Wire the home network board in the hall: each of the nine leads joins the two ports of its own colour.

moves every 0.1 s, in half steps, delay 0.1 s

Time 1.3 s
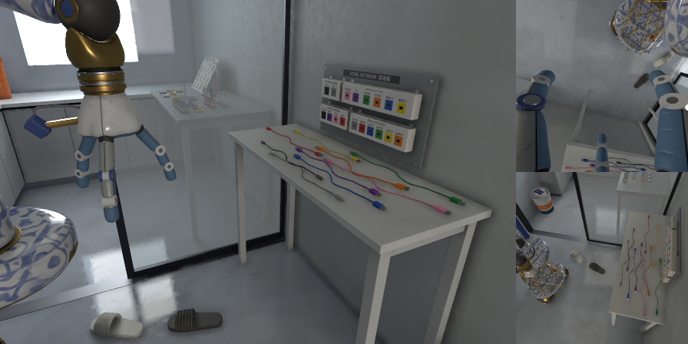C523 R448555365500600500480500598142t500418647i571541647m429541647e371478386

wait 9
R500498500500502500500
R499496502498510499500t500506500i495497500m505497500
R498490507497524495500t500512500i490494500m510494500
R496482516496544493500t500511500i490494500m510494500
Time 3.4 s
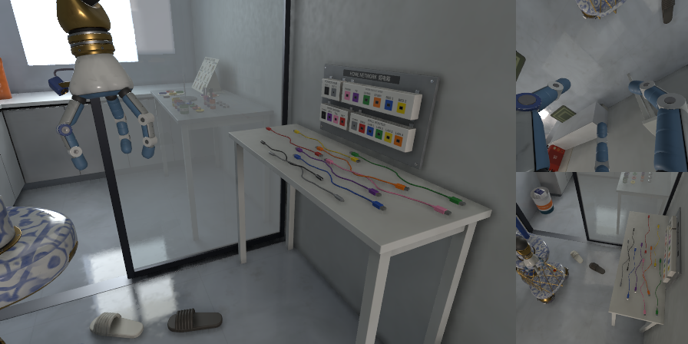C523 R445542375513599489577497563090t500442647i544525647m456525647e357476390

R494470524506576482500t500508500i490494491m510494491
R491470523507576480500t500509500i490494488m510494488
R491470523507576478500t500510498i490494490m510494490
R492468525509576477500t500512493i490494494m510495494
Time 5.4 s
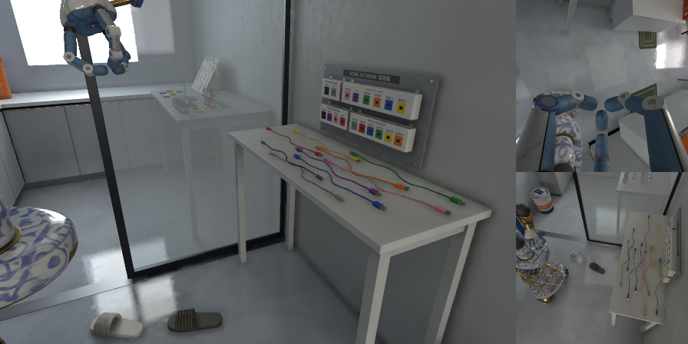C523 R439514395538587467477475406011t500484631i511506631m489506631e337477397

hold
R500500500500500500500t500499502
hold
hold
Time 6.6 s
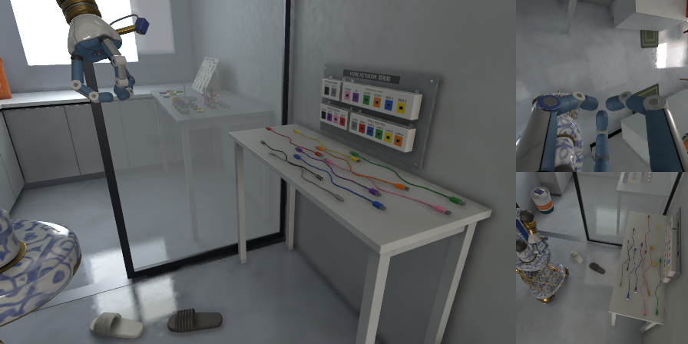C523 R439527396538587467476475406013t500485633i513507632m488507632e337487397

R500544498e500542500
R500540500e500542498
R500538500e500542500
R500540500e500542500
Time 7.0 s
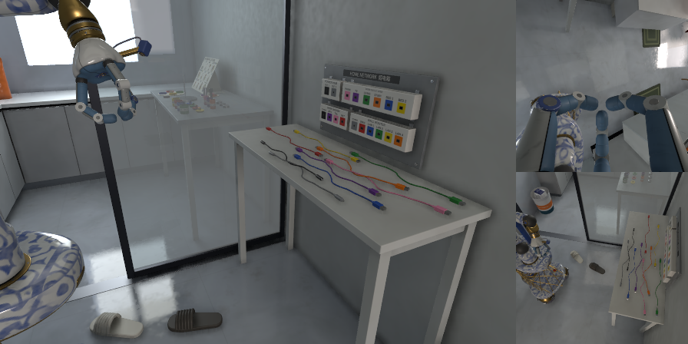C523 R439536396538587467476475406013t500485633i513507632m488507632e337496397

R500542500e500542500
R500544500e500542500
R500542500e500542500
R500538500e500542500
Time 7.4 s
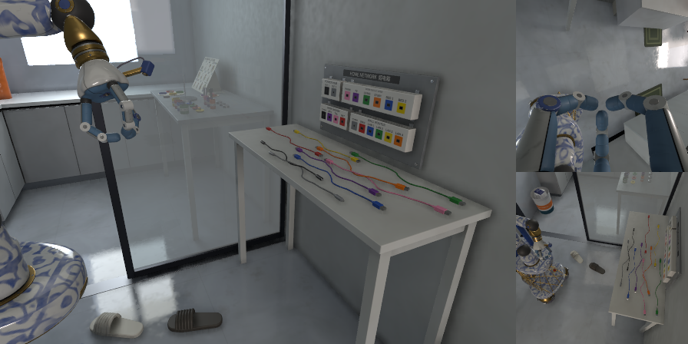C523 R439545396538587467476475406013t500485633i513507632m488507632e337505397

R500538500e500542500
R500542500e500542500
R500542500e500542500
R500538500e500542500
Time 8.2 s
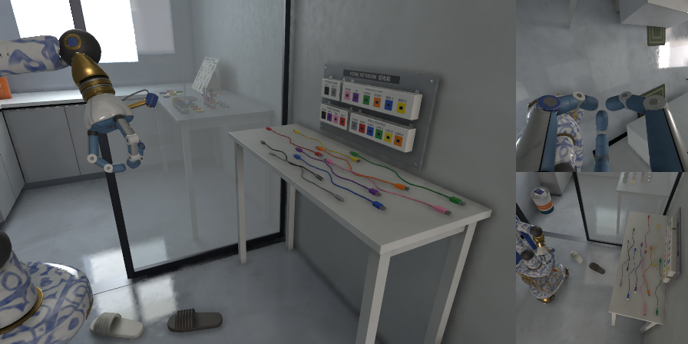C523 R439560396538587467476475406013t500485633i513507632m488507632e338522397

hold
B501500500
B504500501
B508501502
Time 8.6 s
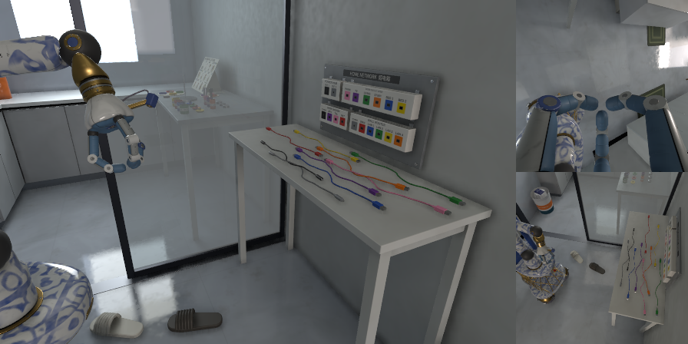C523 R439560396538587467476475406013t500485633i513507632m488507632e338522397

B512501503
B517501503
B521501504
B525502505
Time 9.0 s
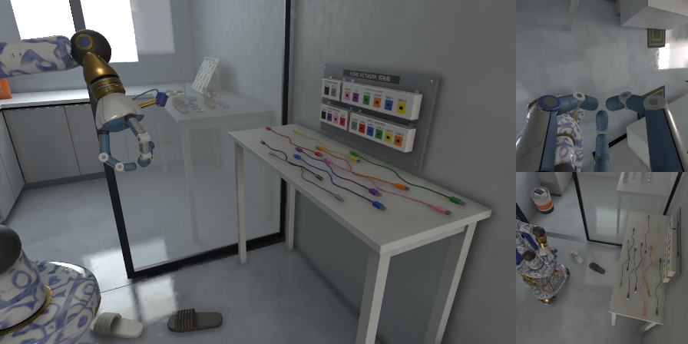C523 R444560398538587467477475406013t500485633i513507632m488507632e342522399

B528503506
B532503507
B536503507
B539503508
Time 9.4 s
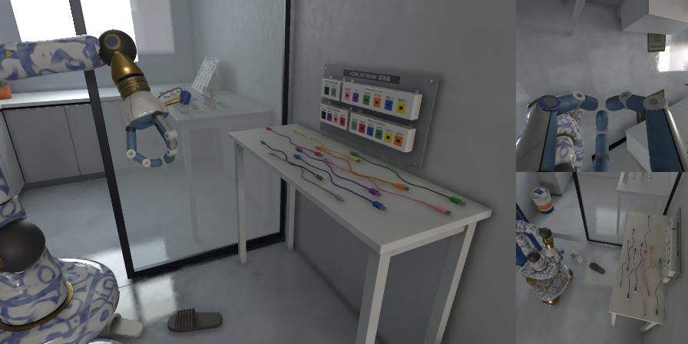C523 R456560404539587468479475406013t500485633i513507632m488507632e353522402

B542503508
B544504509
B547504510
R500500500 B549504510
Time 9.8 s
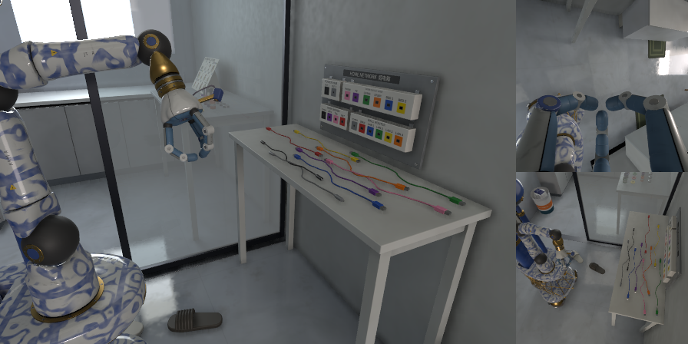C523 R474560412539587469481475405013t500485633i513507632m488507632e370522408

B552504510
B553505511
B554505512
B555505511
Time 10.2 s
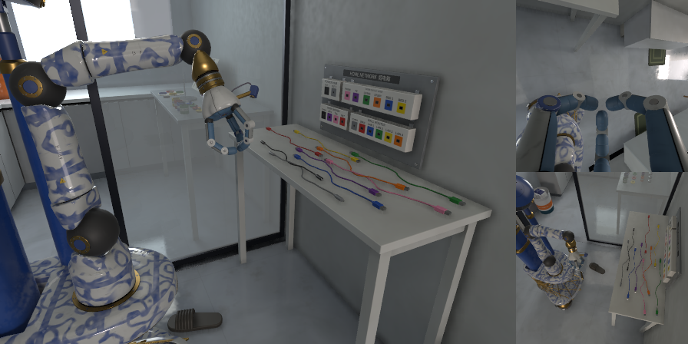C523 R494560423540587470484475405013t500485633i513507632m488507632e390522415

B556504511
B556504512
B556505512
B556505511
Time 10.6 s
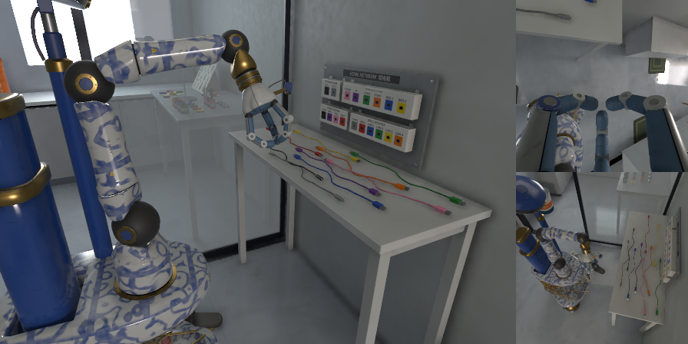C523 R516560435541587472488475404013t500485633i513507632m488507632e412522424

B555505511
B554504511
B552504511
B551504511
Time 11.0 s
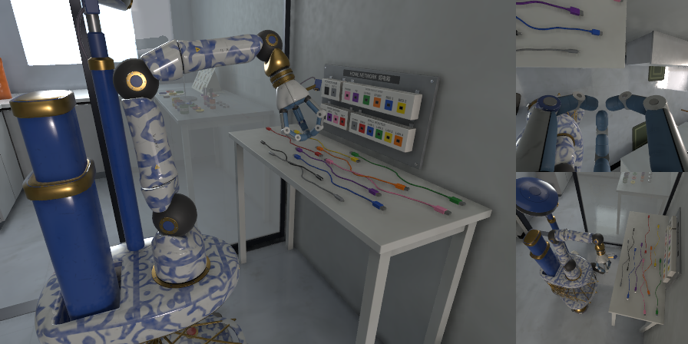C523 R536560448542587473491475404013t500485633i513507632m488507632e434522433

B549504510
B547504509
B544504509
B541504509
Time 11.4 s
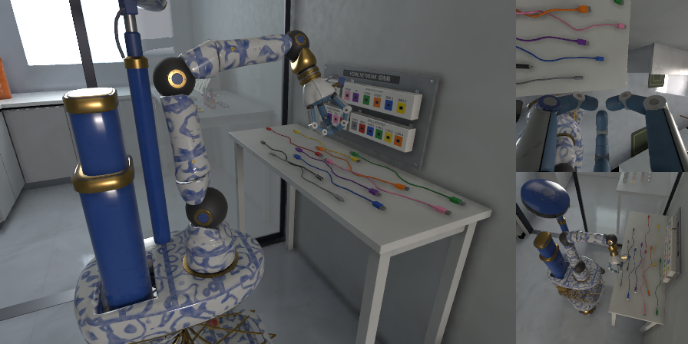C523 R554560460543587474494475403013t500485633i513507632m488507632e452522442

B538503508
B535503507
B531502506
B527502506
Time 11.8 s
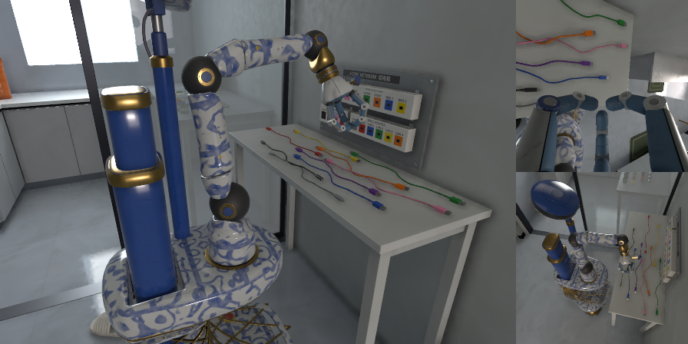C523 R568560470544587475496475403013t500485633i513507632m488507632e467522450

B523502505
B520502504
B516501503
B512501502
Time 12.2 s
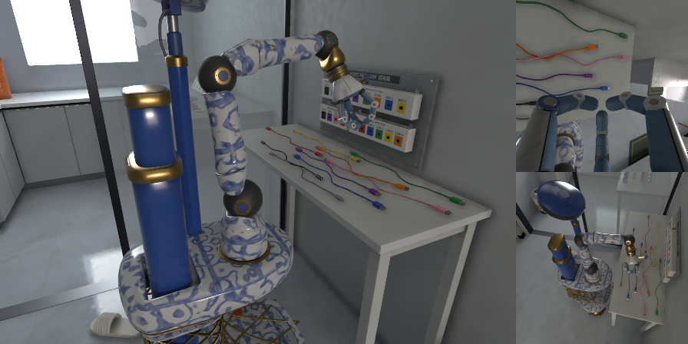C523 R576560476544587476497475403013t500485633i513507632m488507632e476522455

B507501501
hold
hold
hold
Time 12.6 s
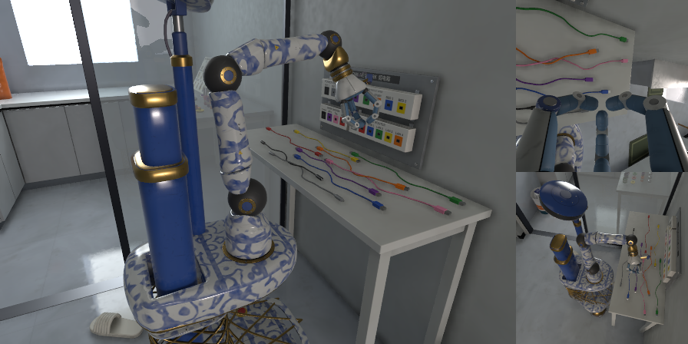C523 R578560477544587476497475403013t500485633i513507632m488507632e479522457

hold
R509510502
R520524507
R538546513
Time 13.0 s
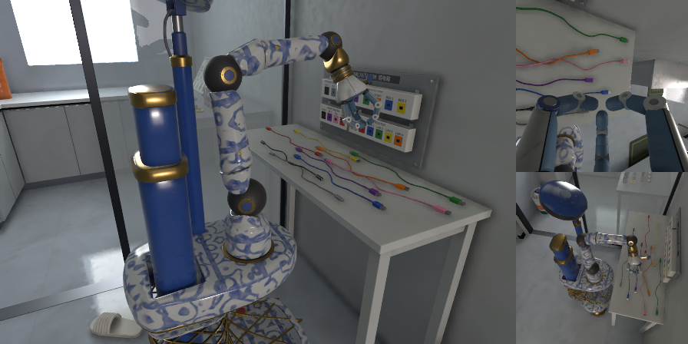C523 R579561478544587476497475403013t500485633i513507632m488507632e479522457

R552564518500498498500
R559576522499498496500
R558578525499498494500
R558580527498498490500
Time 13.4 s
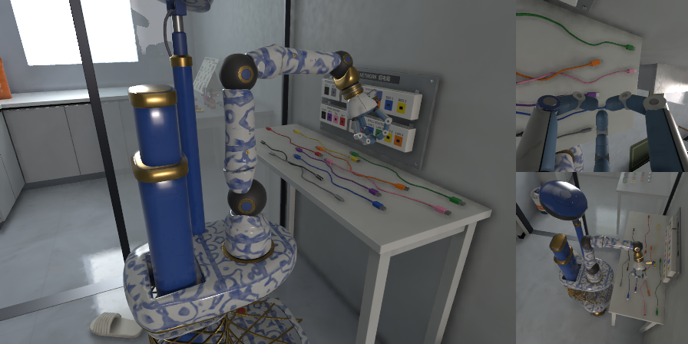C523 R590575482545586475497474404013t500485633i513507632m488507632e489521457

R559580529495498487500
R550572527495498487500
R543560522495498489500
R529542515498498490500
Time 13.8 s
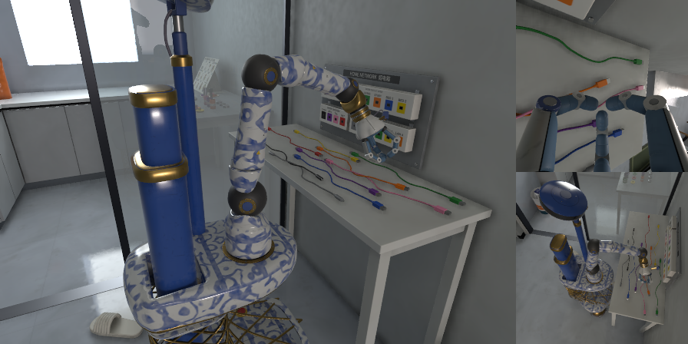C523 R602591487552581472496470405013t500485633i513507632m488507632e503522459

R519528510
R509514504
R504506501500500498500
hold
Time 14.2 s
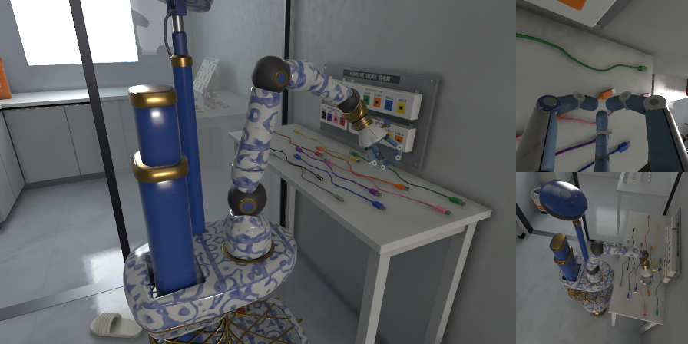C523 R606596489554579472495469405013t500485633i513507632m488507632e509523459

hold
hold
R504510493t500497500i503501500m497502500
R511520487500502500500
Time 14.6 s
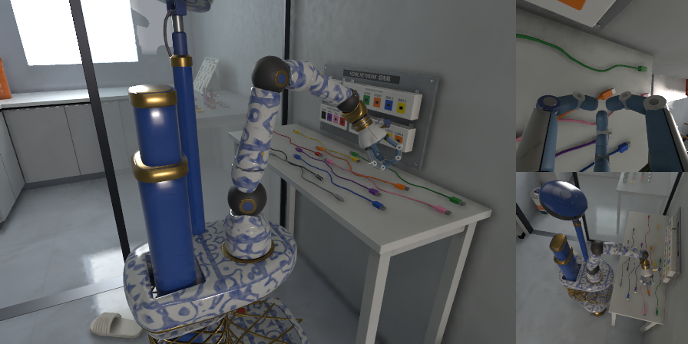C523 R606597489555579472495469405013t500485633i513507632m488507632e509523459

R516530482
R515534480
R512532481
R509526485500502500500
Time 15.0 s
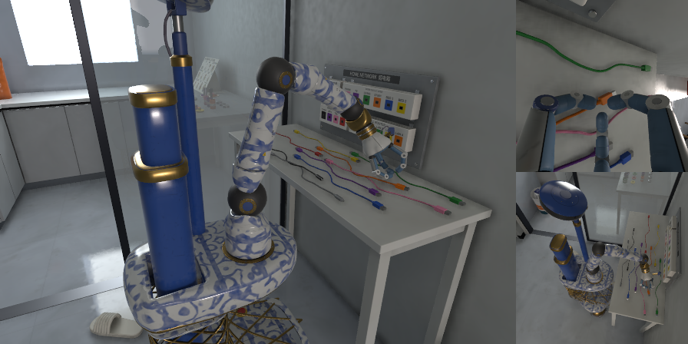C523 R609603485555579471494469405019t500482633i515508632m485509632e512524459

R508524490
R506522492
R505520495
R503516495
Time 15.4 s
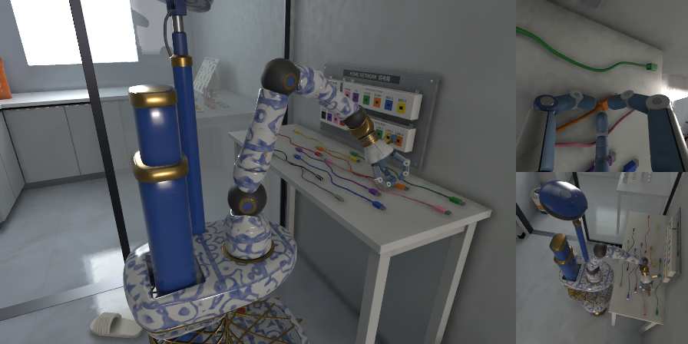C523 R610608482554579470493469405020t500482633i516508632m485509633e515524459

R501508498
R500506498
hold
Rm499499501
Rt500499501
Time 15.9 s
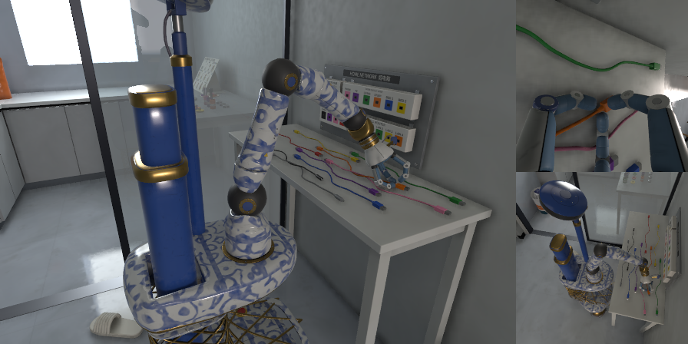C523 R610609482554579471493470405019t500483632i516508632m485510632e515525459

hold
R501506498
R505506495m499498500
R508506490
R508506490m498498500
Rt500498501
Rm498500501
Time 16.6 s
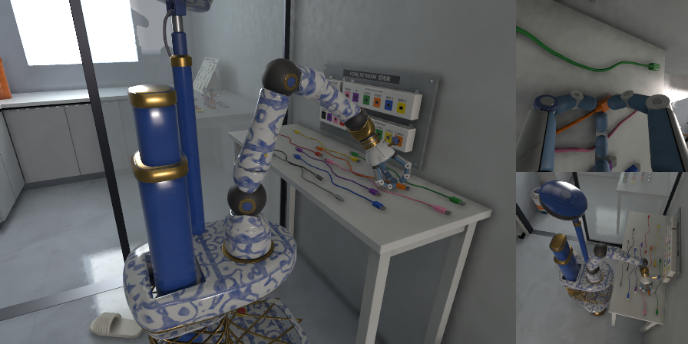C523 R611609482554579471493470405018t500483632i516508632m486508632e516525459

hold
R503506497
Rm498501502
Rt500502501i498499500m501500501
R505508497t500505501i496498501m504499501
R505510495t500505500
Rt500505500i496498500m504497500
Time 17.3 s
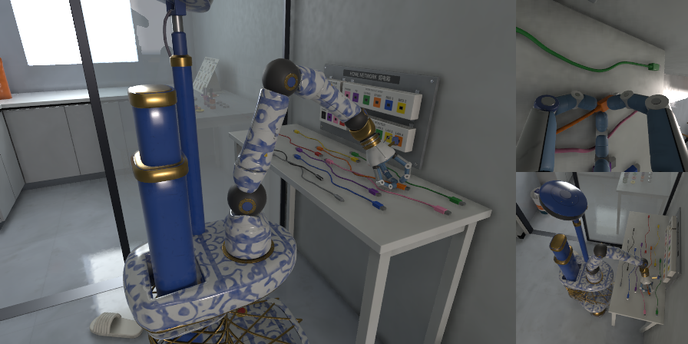C523 R611609481554579471493470405016t500484633i514508632m487508633e516525459

R503510495t500504500i495498500m504497500
R503510495498500500500t500499500i495497499m499499500
Rt500501499i497499498m502497498
R503506495t500502498i495498496m504496496
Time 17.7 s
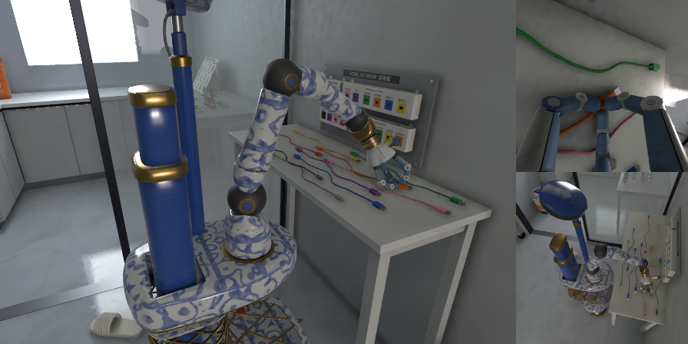C523 R612610481554579471493470405008t500489633i511506633m490507633e516525459

R501502498i496498497m504497497
R501496498t500503498
R501486498
R493476496t500505497i498498499m505496497
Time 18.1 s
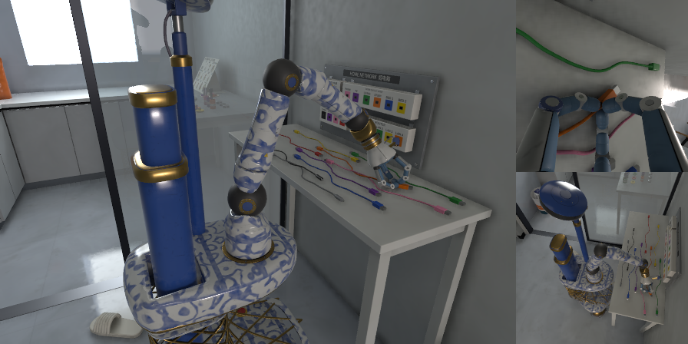C523 R612610481554579471493470405005t500488632i508505631m491506632e516525459

R484472494t500504498i497498498
R486476493t500505498i496498498m506496496
R493482496t500504498i497499499m505496496
Ri497499498m506495495
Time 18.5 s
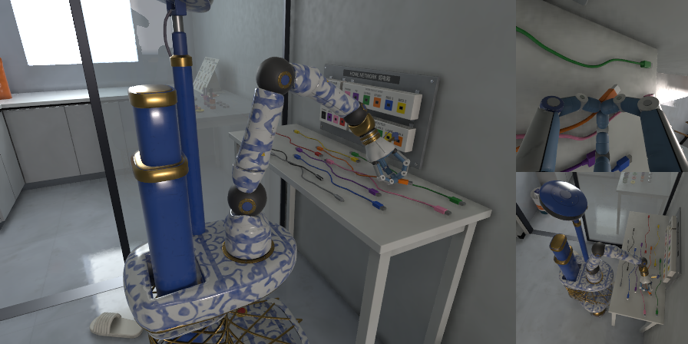C523 R609605480554579471493469405002t500490632i506503629m492506632e511524458

Rt500505497i496498498m507495495
R500500500
hold
R498498499
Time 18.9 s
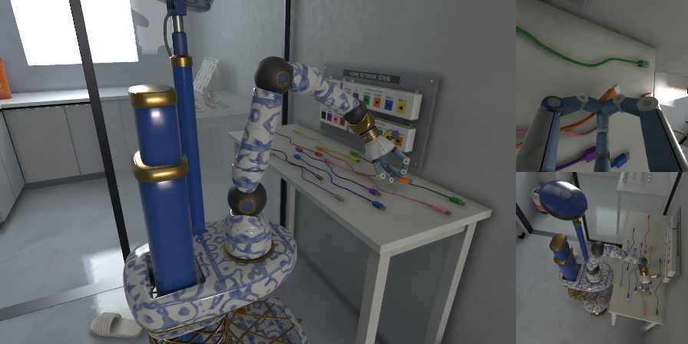C523 R609603479554579471493469405002t500490632i505503630m492506632e511523458

R486494493500496498500
R471486485497490495500
R462464479495478487500
R462444479493466481500
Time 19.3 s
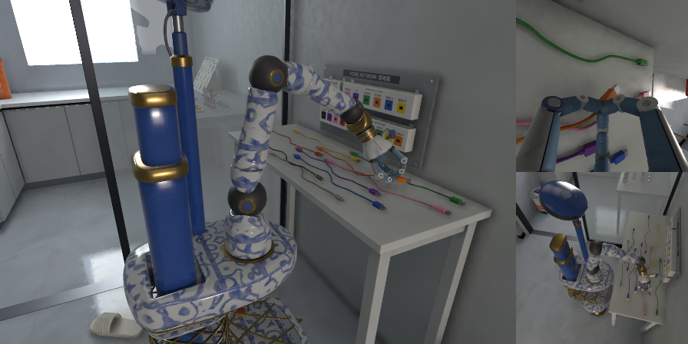C523 R606602478557577472496468405002t500490632i505503630m492506633e505522458

R468432479494458477500
R479430483494454477500t500506497i495498498m508494494
R489426482496454476500t500507496i494497497m509493493
R500422477499454482500t500506496i496498497m508494494
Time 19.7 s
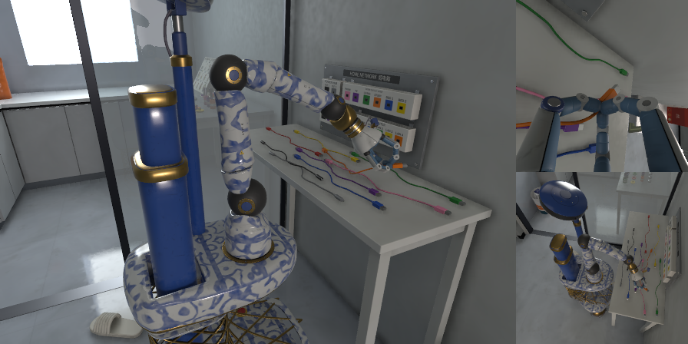C523 R600588474574566488518463409002t500490632i505503630m492506633e480522456

R528422462501462498500t500506496
R557434448500472516500i495497497m509494493
R574462448498488533500t500507495i494497496m510493492
R571488455496506542500t500508495i493496495m511492491
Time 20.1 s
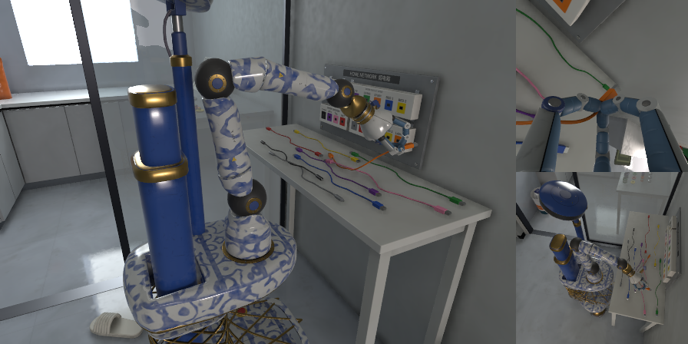C523 R606572467576564510541464416001t500490633i505503630m492506633e479523443

R563506464496526540500
R553520466498540533500t500509494
R540530471500552525500i492496494
R525540477501562514500t500506496i495497497m508494493
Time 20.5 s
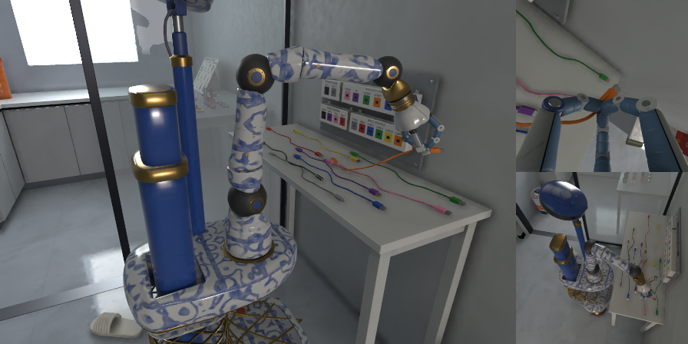C523 R618573459555583500538475411001t500490633i505503630m492506633e502522454

R511544485501566504500
R499546490500568498500t500507496m509493493
R488550495497568495500t500507495i494496496m510493492
R479554499496566493500t500508495i493496495m511492491
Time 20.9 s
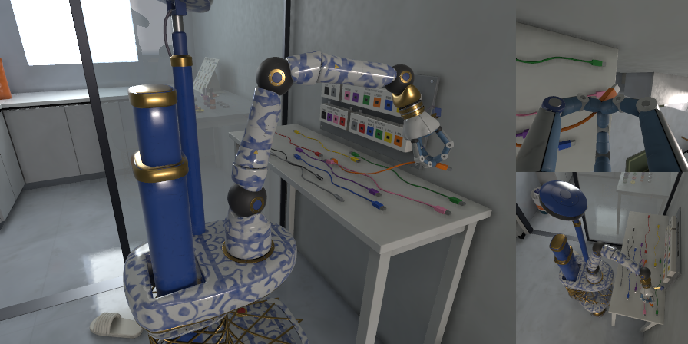C523 R621582455544587477494477403001t500490633i505503630m492506633e512524462

R457558501494564491500t500509494i492495494m512492490
R436562502492556492500
R427556504492536492500
R429548505492518494500
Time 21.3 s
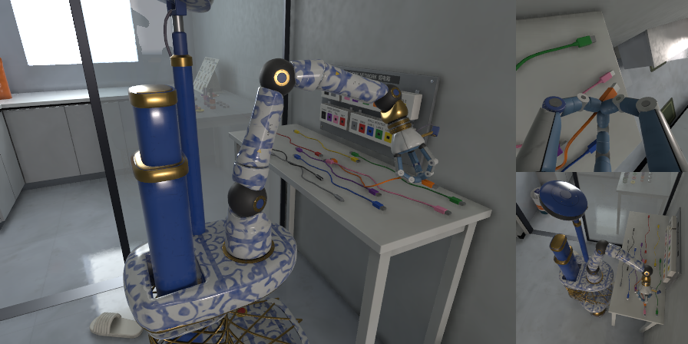C523 R612595454533583455451474417001t500491633i505503630m492507634e513525467

R446540505493508496500
R466536504495504497500
R480532503t500508494i493496495m510492491
R490526501t500506496i495497497m509493493
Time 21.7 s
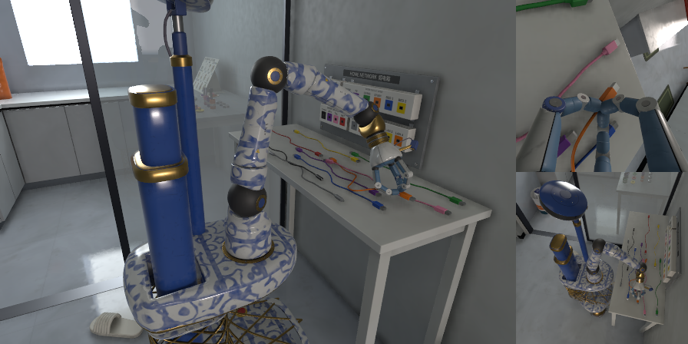C523 R601604455533579448443473423001t500491633i505503630m492507634e508523465

R496518501
R498512500
R500506500
hold
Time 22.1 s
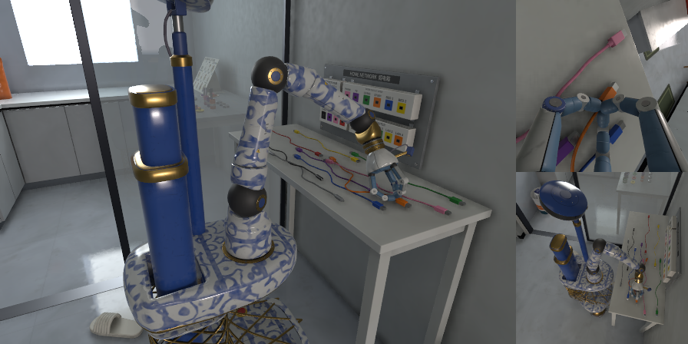C523 R599608455533579448443473423001t500491633i505503631m492506634e508524465

R500500500
R500500500500502500500
hold
R500500500
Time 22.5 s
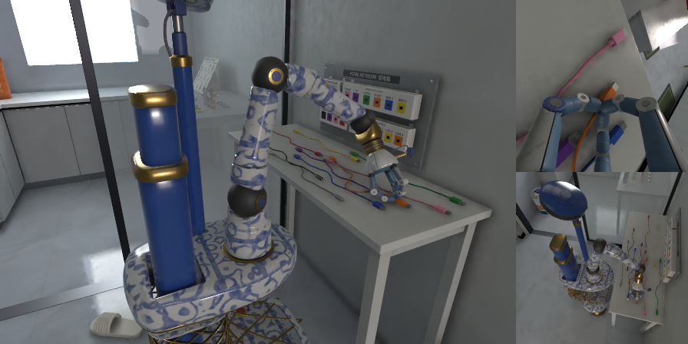C523 R599608455532579447442473423001t500491633i505503631m492506634e509524466

Rm508493493
Rt500502497i500500498m503496495
Rt500492499i509505501m494502498
Rt500486501i515509502m487505499
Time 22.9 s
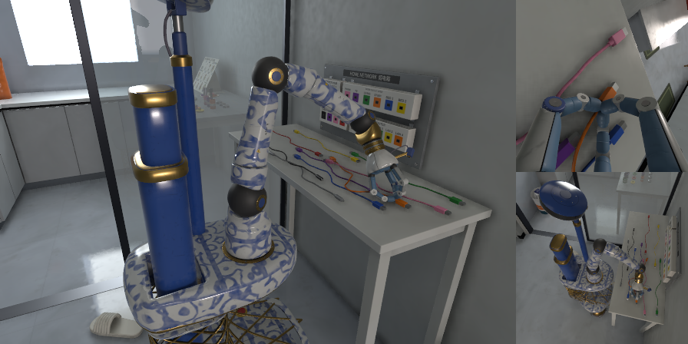C523 R599608455532579447442473423002t500490633i506503630m492506633e509524466

Rt500485502i514509502m486506500
Rt500491500m490505501
Rt500497499i504503501
Rm497502501
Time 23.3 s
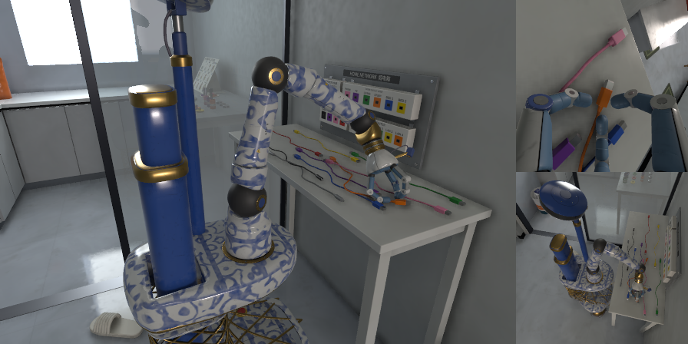C523 R599608455532579447442473423031t500475633i520512632m480512632e509524466

hold
hold
hold
hold
hold
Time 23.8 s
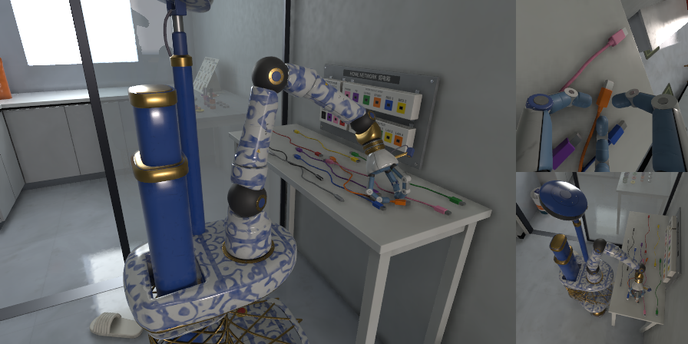C523 R599608455532579447442472423033t500476633i520512633m479513633e509524466

Rm498500501
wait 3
R498492500m499499501
R499484502
R497468505
R498458507m501500499
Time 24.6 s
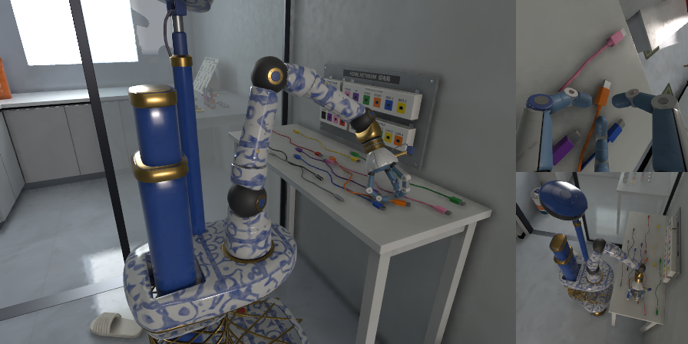C523 R599607455532579448442473423033t500476633i520512633m478512633e508524465

R496456507
R498462507
R497472503
R498482500
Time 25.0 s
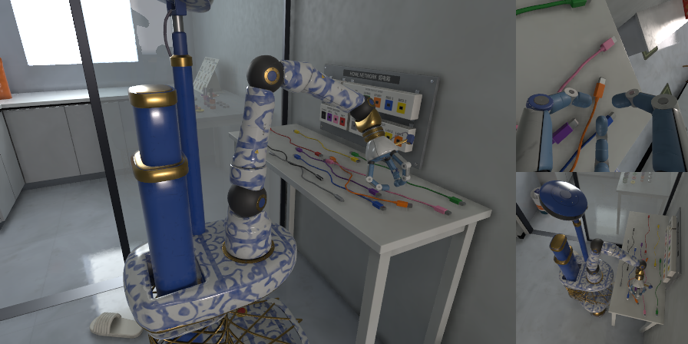C523 R598598456532579448442473423033t500476633i520512633m479512633e505523462

R500490500
R500496502
hold
R500500500
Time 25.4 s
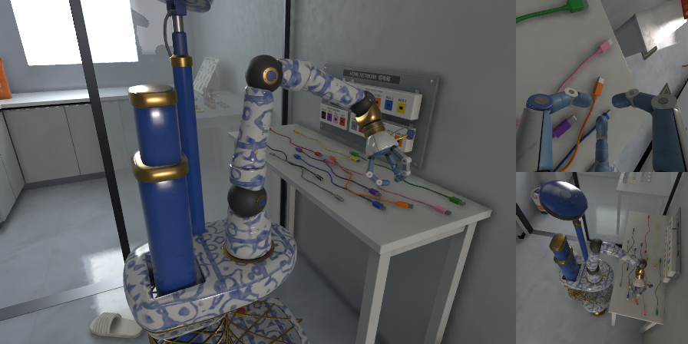C523 R598596457532579448442473423033t500476633i520512633m479512633e505523462

hold
hold
hold
hold
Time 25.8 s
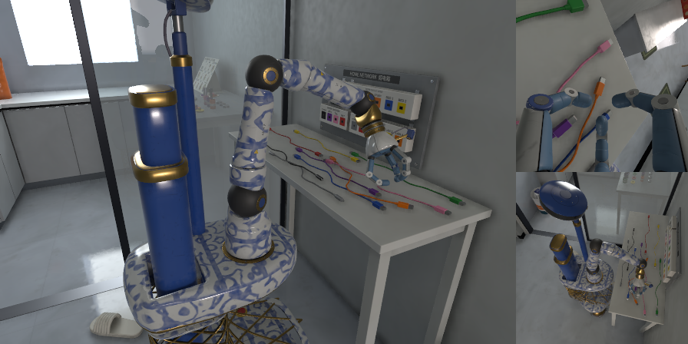C523 R598596457532579447442473423033t500476633i520512633m479512633e505523462

hold
hold
hold
R497498513502492501500t500502500i498498500m502499500
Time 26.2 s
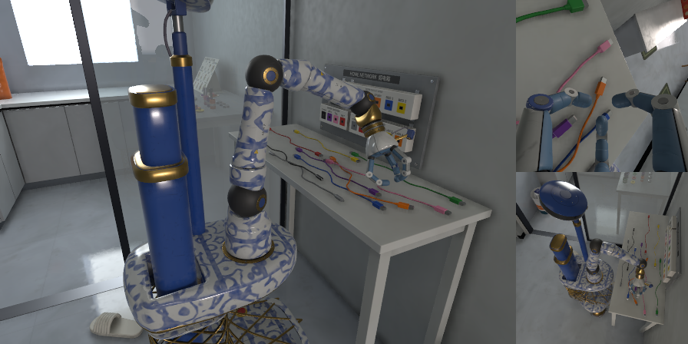C523 R598596457532579447442473423033t500476633i520512633m479512633e505523462

R495498530505482505500t500505500i496497500m504498500
R491496556510468508500m504498500
R488496577513454511500t500502499i497498498m503498498
R484496593514444515500t500507496i489494493m510494494
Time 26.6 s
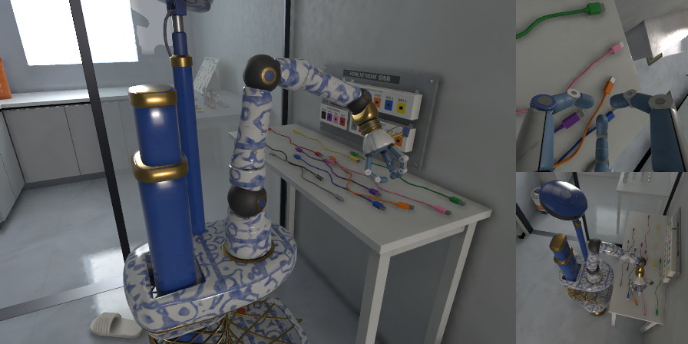C523 R597595463536582455453474415026t500479633i518510633m481511633e503522459

R484496601512440516500t500499500i498499499m501499500
R483496603510438516500t500504498i493496497m507496497
R481498606508434516500t500498502i505503503m496502503
R482498610506432517500
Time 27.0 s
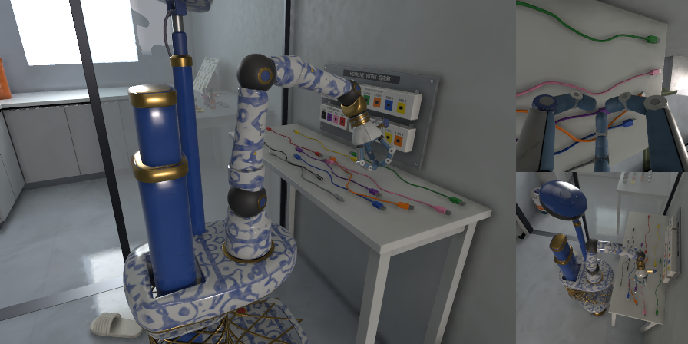C523 R594595485541589479496479402016t500482631i512507630m486507630e500522457

R481498612504430516500t500498502i505503503m496503503
R479498613501428512500
R476500611500426508500
R474502612501424506500
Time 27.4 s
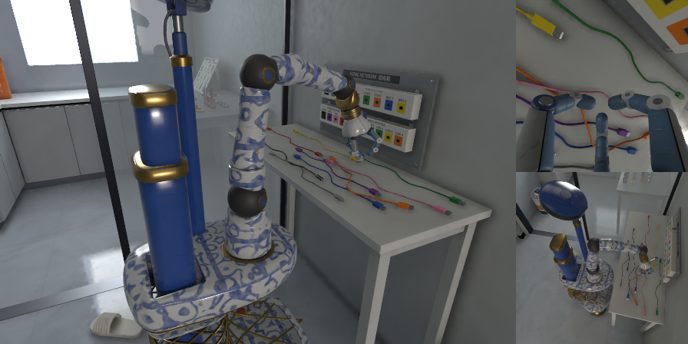C523 R589595509536593500546482413021t500481632i516509632m484509632e502522461

R473502612502422501500
R473502612503424497500
R472504610505424495500
R471506613507426494500
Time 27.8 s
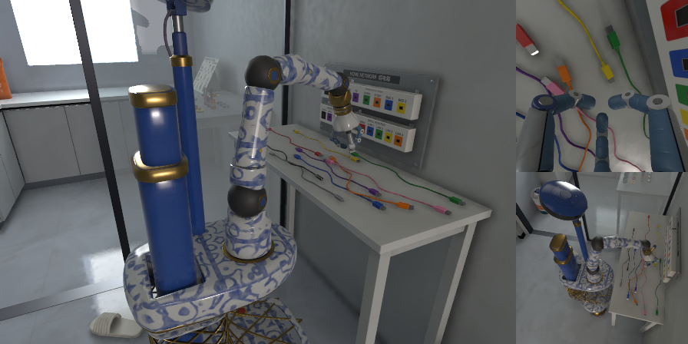C523 R583595533529594519585483450022t500481633i516509632m484510633e504523468

R471506613511428493500
R471508613515430492500
R472510610518434491500e522516540
R473512608521436493500
